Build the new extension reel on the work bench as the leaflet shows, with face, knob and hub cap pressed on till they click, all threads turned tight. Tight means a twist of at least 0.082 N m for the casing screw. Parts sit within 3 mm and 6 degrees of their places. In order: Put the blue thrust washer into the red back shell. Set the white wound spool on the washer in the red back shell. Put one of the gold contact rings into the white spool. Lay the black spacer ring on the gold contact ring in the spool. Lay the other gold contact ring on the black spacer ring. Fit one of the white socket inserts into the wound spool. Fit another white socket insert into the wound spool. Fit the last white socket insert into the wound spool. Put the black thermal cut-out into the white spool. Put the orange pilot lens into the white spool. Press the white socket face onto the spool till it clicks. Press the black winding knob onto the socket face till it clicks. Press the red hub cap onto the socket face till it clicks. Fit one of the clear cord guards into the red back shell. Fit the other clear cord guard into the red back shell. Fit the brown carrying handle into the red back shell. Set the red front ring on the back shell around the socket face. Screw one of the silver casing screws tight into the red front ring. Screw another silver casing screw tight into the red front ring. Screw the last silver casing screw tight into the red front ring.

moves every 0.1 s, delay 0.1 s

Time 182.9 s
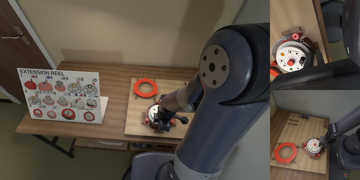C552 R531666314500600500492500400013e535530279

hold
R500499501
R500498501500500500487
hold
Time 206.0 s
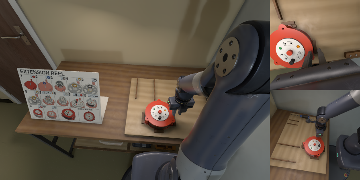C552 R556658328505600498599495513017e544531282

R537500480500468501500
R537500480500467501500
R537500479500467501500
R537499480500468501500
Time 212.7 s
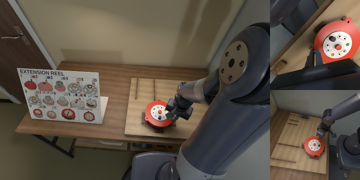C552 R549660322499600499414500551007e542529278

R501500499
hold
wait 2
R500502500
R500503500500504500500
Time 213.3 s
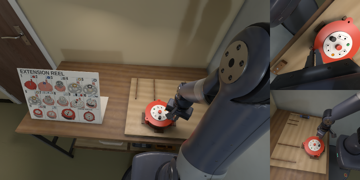C552 R549660322499600499414500551007e542530278

R500502500500524500500
R500501500500546500500
R500500500500556500500
R500500500500558500500
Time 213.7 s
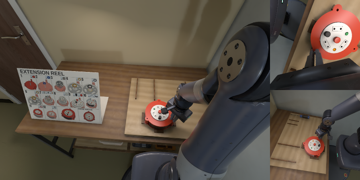C552 R549661322500600499447500585007e542530279

R500500500500557500500
R500500500500557501500
R500500500500558501500
R500500500500558501500
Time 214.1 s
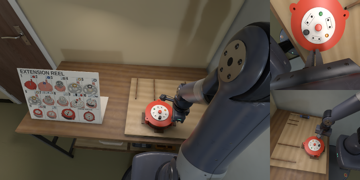C552 R549661322499600500530500595007e542530279

R500500500500558501500
R500500499500558501500
R500500499500558501500
R500500499500557501500
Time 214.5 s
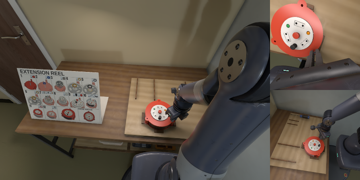C552 R549661322500600501593500538007e542530278

R500500499499557501500
R500500499499558501500
R500500500500558501500
R500500500500558501500
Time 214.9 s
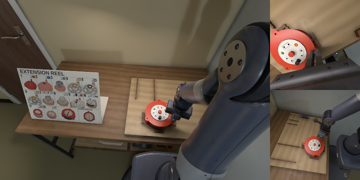C552 R549661322500600500589500454007e542530279

R500500500500558501500
R500500500500558501500
R500500500500558500500
R500500500500558500500
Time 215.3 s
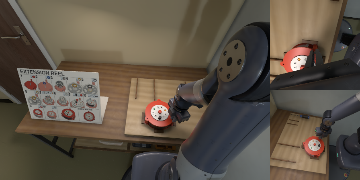C552 R549661322501600500522500402007e542530279

R500500500501558501500
R500500500501558501500
R500500500500558500500
R500500500500558500500
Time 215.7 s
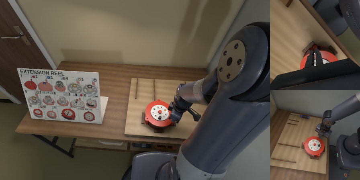C552 R549661322501600500439500421007e542530279

R500500500500558501500
R500500500500554501500
R500500500500533500500
R500500500500511500500
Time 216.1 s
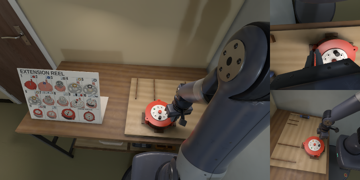C552 R549661322500600499401500489007e542530279

hold
hold
R500500500500500500510
R500500500500500500506
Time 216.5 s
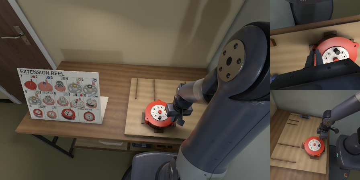C552 R549661322500600499400500493007e542530279

hold
hold
R500500500500487500500
R501500500500465500500
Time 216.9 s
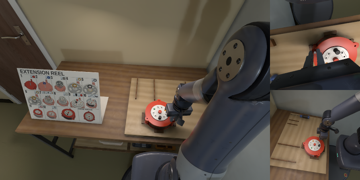C552 R549661322500600499400500491013e542530279

R501499500500450500500
R500499499501446500500
R500500499501445500500
R500500499500445499500
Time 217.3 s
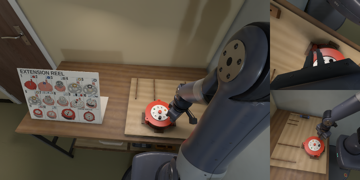C552 R549661322500600500432500427013e542530279

R501500500500445499500
R500500500500444500500
R500500500500444500500
R500500500500445500500
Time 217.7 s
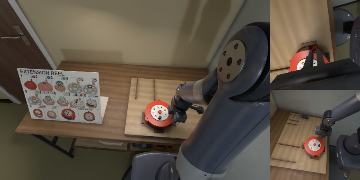C552 R549661322501600500509500400013e542530279

R501499500500446499500
R501499500500445499500
R500500499500444500500
R500500499500445500500
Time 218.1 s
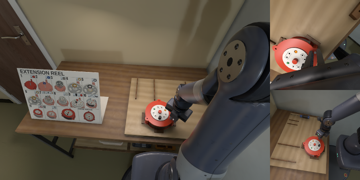C552 R549661322500600501580500440013e542530279

R500500500500445499500
R500500500500445499500
R501500500500445500500
R501499500500445500500
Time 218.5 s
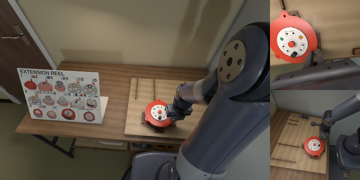C552 R549661322500600501598500518013e542530279

R500499500500444500500
R500500499500445499500
R501500499500446499500
R500500499500444500500
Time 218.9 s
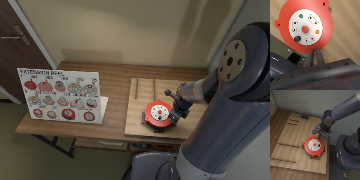C552 R549661322500600500552500585013e542530279

R500500500500445500500
R501500500500445499500
R501500499500444499500
R500500499500444500500
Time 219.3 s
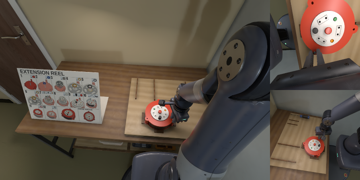C552 R549661322500600499472501596013e542530279

R500499500500445500500
R500499500501445500500
R500500500501457500500
R501500499500480500500
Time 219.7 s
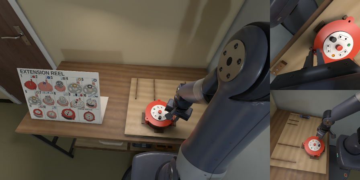C552 R549661322500600500411500545013e542530279

R501500500500495500486
hold
hold
hold
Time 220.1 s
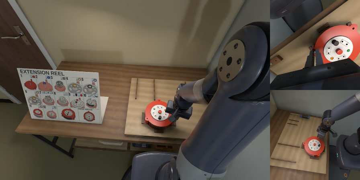C552 R549661322500600500407500536008e542530279

R500500499500514500500
R500500499500537500500
R500500500500553501500
R500500500500558501500
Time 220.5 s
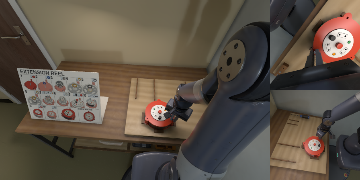C552 R549661322500600500426500567007e542530279

R500500500500560501500
R500500500500560501500
R500500500500560501500
R500500500500559501500
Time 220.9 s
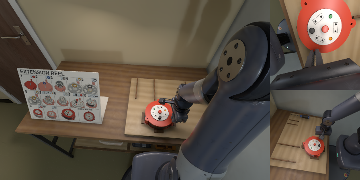C552 R549661322500600500506500600007e542530279

R500500500500559501500
R500500500500559501500
R500500500500560501500
R500500500500559501500
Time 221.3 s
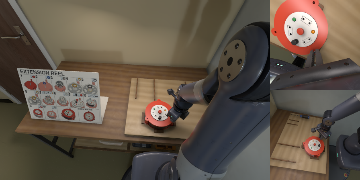C552 R549661322500600501582500558007e542530279

R500500500500560501500
R500500500500560501500
R500500500500559501500
R500500500500560501500
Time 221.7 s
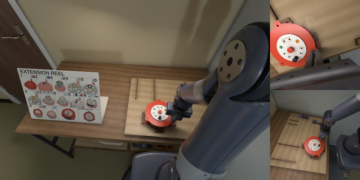C552 R549661322500600501596500472007e542530279

R500500500500559501500
R500500500500559501500
R500500500500559501500
R500500500500559501500
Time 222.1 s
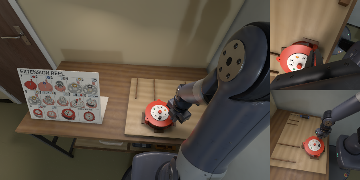C552 R549661322501600500538500408007e542530279

R500500500500560500500
R500500500500559500500
R500500500500559501500
R500500500500560501500
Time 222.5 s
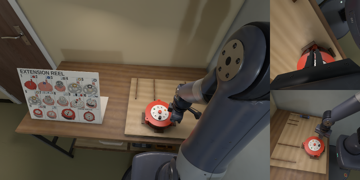C552 R549661322501600499452500412007e542530280

R500500500500560500500
R500500499500560500500
R500500499500546500500
R500500499500522500500
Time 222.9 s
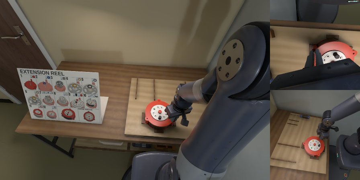C552 R549661322500600499402500481007e542530280

hold
hold
R500500499500500500510
R500500499500500500506
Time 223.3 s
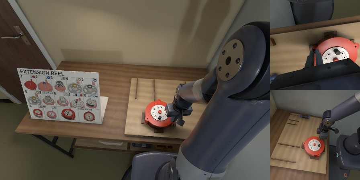C552 R549662322501600499400500492007e542530280

hold
hold
R501499500500496500500
R501499500500477500500
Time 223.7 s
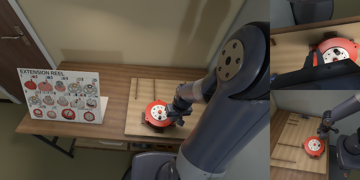C552 R549662322501600499400500491013e542530280

R500500500500456500500
R500500500500446500500
R500500500500445500500
R501500500500446500500
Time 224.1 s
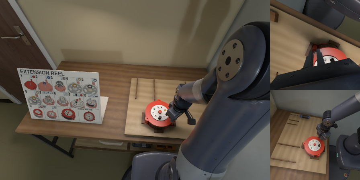C552 R549661322501600499426500433013e542530280

R501500500500445500500
R500499500500444500500
R500499500500445500500
R500500499500445500500
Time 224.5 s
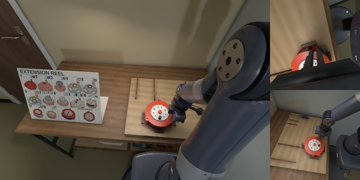C552 R549661322501600500500500400013e542530280

R500500499501445500500
R500500500501445500500
R501500500500445499500
R501500500500445499500
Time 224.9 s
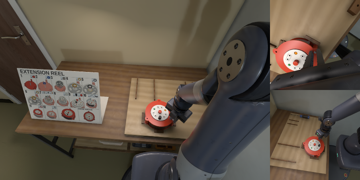C552 R549662322500600501574500432013e542530279

R500499500500444500500
R500499500500445500500
R501500500500445499500
R501500500500445499500
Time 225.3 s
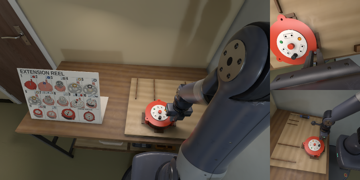C552 R549661322500600501600500510013e542530279

R500500500500445500500
R500500499500445500500
R500500499500445500500
R500499499500445499500
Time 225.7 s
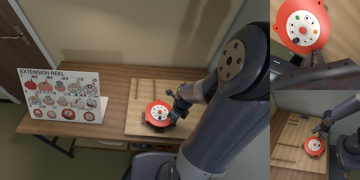C552 R549662322499600500560500580013e542530279

R501499500500445499500
R501500499500445500500
R500500499500445500500
R500500499500444500500
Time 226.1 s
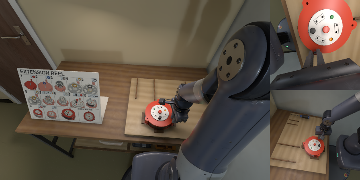C552 R549661322499600499482500598013e542530280

R500500500500444500500
R501500500501445500500
R501499500501449500500
R500499500500468499500
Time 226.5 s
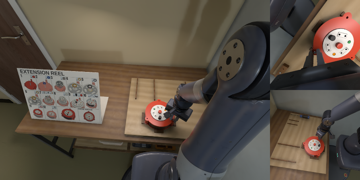C552 R549662322499600499415500552013e542530280

R500500500500489499486
hold
hold
hold
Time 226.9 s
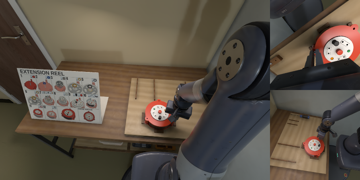C552 R549661322500600499406501535008e542530280

R500500499500504501500
R500500499500525501500
R500500499500547500500
R500500499500557500500
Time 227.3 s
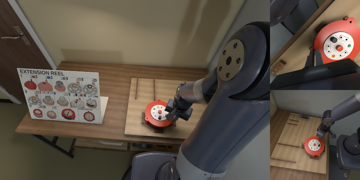C552 R549661322500600500419500558007e542530280

R500500500500559501500
R500500500500559501500
R500500500500560501500
R500500500500560501500
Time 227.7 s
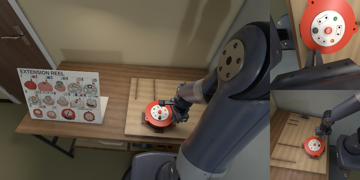C552 R549662322500600500494500600007e542530280

R500500500500559501500
R500500500500560501500
R500500500500560501500
R500500500500559500500
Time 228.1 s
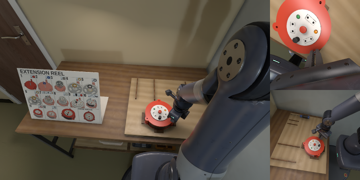C552 R549662322499600500575500566007e542530279

R500500500500559500500
R500500500500560501500
R500500500500559501500
R500500500500559501500
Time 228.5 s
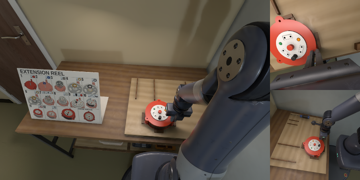C552 R549662322500600500599500484007e542530279

R500500500500560501500
R501500500500560501500
R501500500500559500500
R501500500500560500500
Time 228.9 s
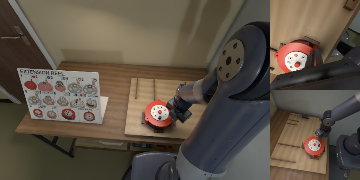C552 R549662322500600500548500413007e542530280

R501500500501559500500
R501500500501560500500
R500500500500559500500
R500500500500559501500
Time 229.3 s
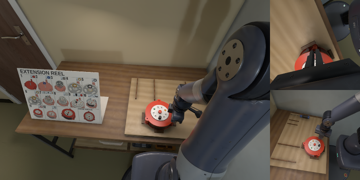C552 R549662322501600500462500407007e542530280

R500500499500560501500
R500500499500560500500
R500500499500555500500
R500500499500534500500
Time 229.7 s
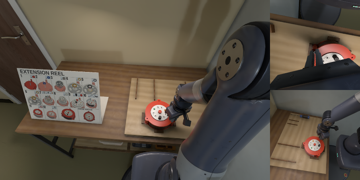C552 R549662322501600499404500471007e542530280

R500500499500512500500
hold
hold
R500500499500500500510
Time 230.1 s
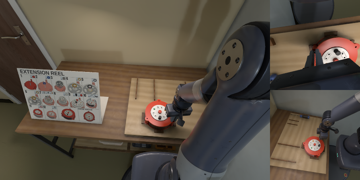C552 R549662322501600499400501491007e542530280

R500500499500500500506
hold
hold
R501499500500486500500
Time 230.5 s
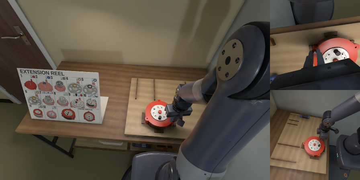C552 R549662322501600499400501491013e542530280

R501499500500463500500
R500500500500447500500
R500500500500442500500
R501500500500440500500
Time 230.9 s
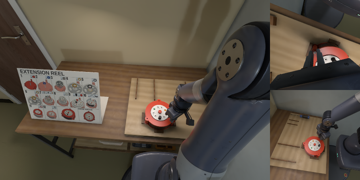C552 R549662322501600500422500438013e542530280

R501500500500440500500
R500500500500441500500
R500500500500441499500
R500499500501441499500
